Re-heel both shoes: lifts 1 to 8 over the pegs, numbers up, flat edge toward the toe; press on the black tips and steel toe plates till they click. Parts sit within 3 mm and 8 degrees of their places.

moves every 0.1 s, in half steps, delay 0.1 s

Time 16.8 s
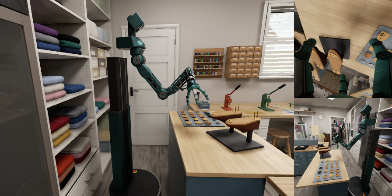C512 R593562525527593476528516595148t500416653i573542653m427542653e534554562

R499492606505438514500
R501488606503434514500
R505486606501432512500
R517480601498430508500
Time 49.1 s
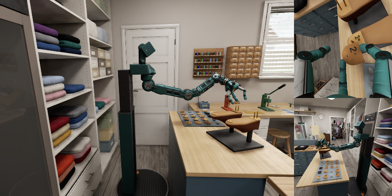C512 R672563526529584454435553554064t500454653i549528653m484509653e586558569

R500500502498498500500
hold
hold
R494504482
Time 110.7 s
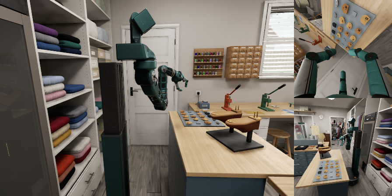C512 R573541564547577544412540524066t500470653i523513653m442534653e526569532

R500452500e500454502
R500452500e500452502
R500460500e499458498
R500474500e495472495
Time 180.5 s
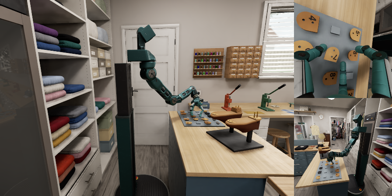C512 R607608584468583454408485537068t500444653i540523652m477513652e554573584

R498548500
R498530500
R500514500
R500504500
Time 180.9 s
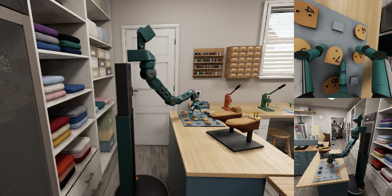C512 R607616584468583454408485537068t500444653i540523652m477513652e553574584

hold
Rm501500501
Rt500508500m509495501
Rm508496501
Rm508495501
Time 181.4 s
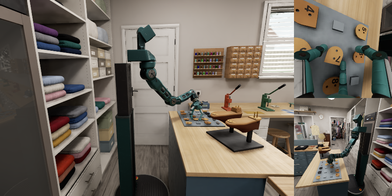C512 R607616584468583454408485537066t500445653i540523652m479512653e553574584

Rm507496499
Rt500504499m509495497
Rt500506499m510494495
Rt500508499m509495494
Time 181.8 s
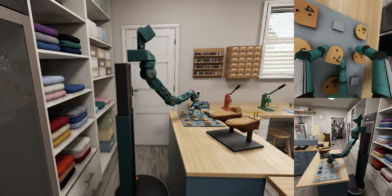C512 R607616584468583454408485537058t500449653i540523652m486508654e553574584

Rt500511499m506497495
Rt500513499m503498496
Rt500515499m502499497
hold
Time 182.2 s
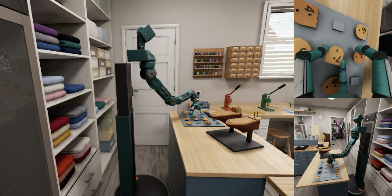C512 R607616584468583454408485537057t500451653i540523652m485508652e553574584

hold
hold
R504470493500508500500
R510442482500520498500
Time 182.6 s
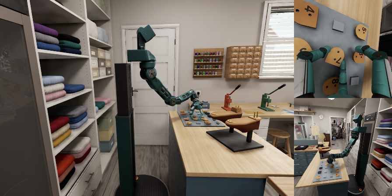C512 R607616584468583454408485537058t500455653i540523652m482510653e553574584

R525436461501542496500
R537448443504560493500
R555460436506568483500
R566472441508568473500
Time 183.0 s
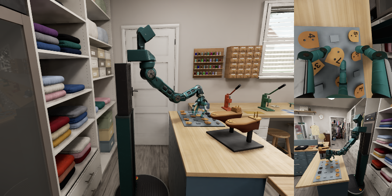C512 R613604576459585468425488565058t500455653i540523652m482511653e562567581

R571482450512566466500
R568488462517562463500
R565490476521560462500
R564492488527560463500
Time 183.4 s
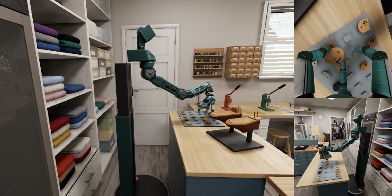C512 R628600567472596495461494592058t500455653i540523652m482511653e573557572

R564494500530558466500
R561492510534558469500
R559486519538558469500
R557482527539558474500
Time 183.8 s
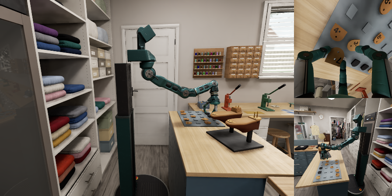C512 R642599568499597523500477597058t500455653i540523652m482511653e577553564

R555476531542556479500
R552470532545558481500
R548464531546558486500
R543462528547558492500
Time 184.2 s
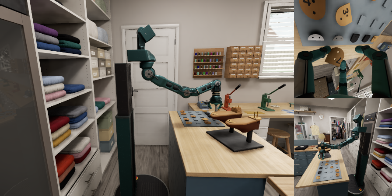C512 R654593575528584546531447579058t500455653i540523652m482511653e579551559

R539458525549556499500
R534454520551556503500
R530452513550556507500
R525454506548556513500
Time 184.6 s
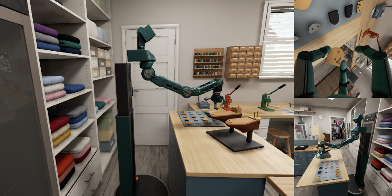C512 R662585580548568555553427543058t500455653i540523652m482511653e580550555

R523454499547554519500
R519454490546554523500
R513456478545554526500
R508458465543552530500
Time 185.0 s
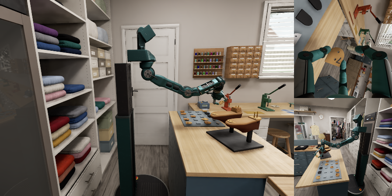C512 R667573580564555553571431486058t500455653i540523652m482511653e580549550

R505462448540552533500
R503466431535554535500
R499472414529556535500
R496476399521556533500
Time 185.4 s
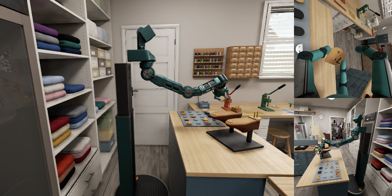C512 R668566567569559542570458442058t500455653i540523652m482511653e580548543

R493482392516552530500
R491488392510548527500
R489490391505544522500
R487490391502542519500
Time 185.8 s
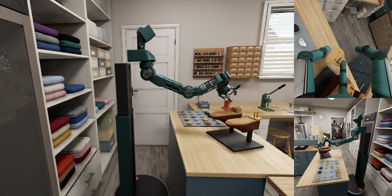C512 R667563544568570523550479416058t500455653i540523652m482511653e579546534

R483490392500540516500
R481490391500538516500
R477494392498536516500
R474500396499534514500
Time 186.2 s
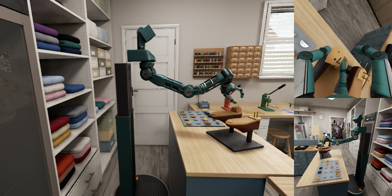C512 R663561521562578505526485405058t500455653i540523652m482511653e577543525

R471508408499528512500
R473510426498520510500
R482508459498510508500
hold
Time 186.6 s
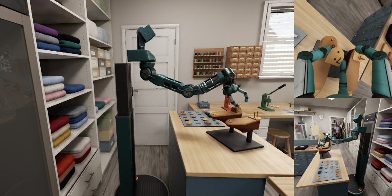C512 R657562502555583493510485402058t500455653i540523652m482511653e575541517

R500500500
hold
R503500503
R515502518500494502500
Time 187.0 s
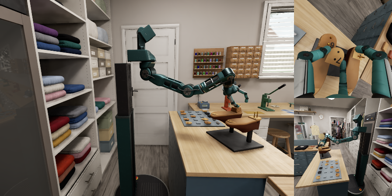C512 R657563502555583493510485402058t500455653i540523652m482511653e574541516

R527504535502488502500
R535506545501486504500
R536506543501486504500
R523506528
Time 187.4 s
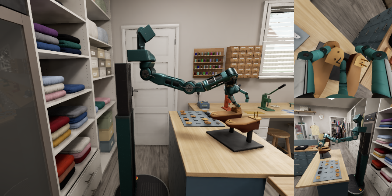C512 R662564509553585498518486403058t500455653i540523652m482511653e578535519

R506508510
R498510498
R498508498
R500510500
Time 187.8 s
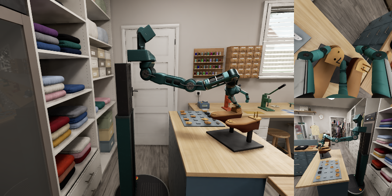C512 R664565511553585499520487403058t500455653i540523652m482511653e579532520

R500512502
hold
R500502500
hold
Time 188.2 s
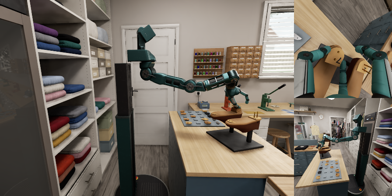C512 R664567511553585499520487403058t500455653i540523652m482511653e579533520

hold
R500504500
R500508500
R500512500
R500510500
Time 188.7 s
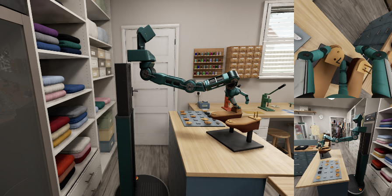C512 R664568511553585499520487403058t500455653i540523652m482511653e579533520

R500508500
Rt500496499m506497500
Rt500493499m508495501
Rt500492499
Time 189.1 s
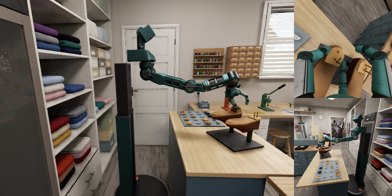C512 R664569511553585499520487403058t500454653i540523652m482510652e579534520

Rt500495499m508495500
Rt500493500i491495500m497502501
Rt500497500i488493500m492505499
Ri488493500m492505499
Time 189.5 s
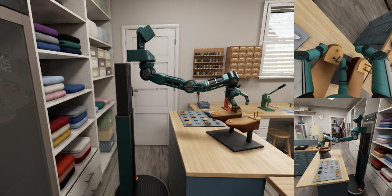C512 R664569510553585499520486403059t500445652i539522653m488507654e579534520

Rt500501501i491495500m492504499
Rm492505499
Rm490506500
Rm491505501
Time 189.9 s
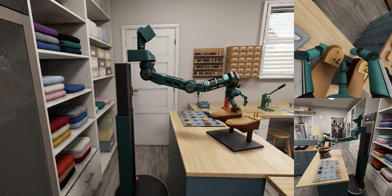C512 R664570511553585499520487403057t500444653i526515653m479512652e579534520

Rm498501502
Rm504498501
Rm506496500
Rm505497499
